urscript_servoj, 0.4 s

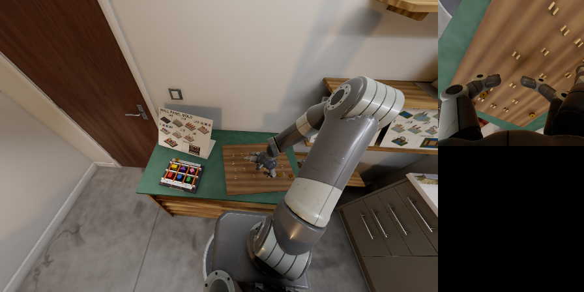R joints 29 40 20 125 -39 21 -31, 484 -65 953, 3 4 -100, 71 70 5, 36, tips 0 -31 158, 30 125 156, 0 28 160, -30 125 157. Torso joints 930. Base. Camera 14 163 1791, 60 6 -79, 9 -100 0
servoj([0.4987, 0.7042, 0.3472, 2.1817, -0.6785, 0.3632, -0.5375])
rq_move(194)
set_thumb([0.000, -0.031, 0.158])
set_index([0.030, 0.125, 0.156])
set_middle([0.000, 0.028, 0.160])
set_ring([-0.030, 0.125, 0.157])
set_torso([0.930])
set_base([0.000, 0.000, 0.0000])

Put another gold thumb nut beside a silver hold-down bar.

servoj([0.7440, 0.7757, 0.4100, 2.0564, -0.7375, 0.4757, -0.7821])
set_thumb([0.000, -0.031, 0.157])
set_middle([0.000, 0.028, 0.159])
set_ring([-0.030, 0.125, 0.156])
set_base([0.000, 0.000, -0.0003])
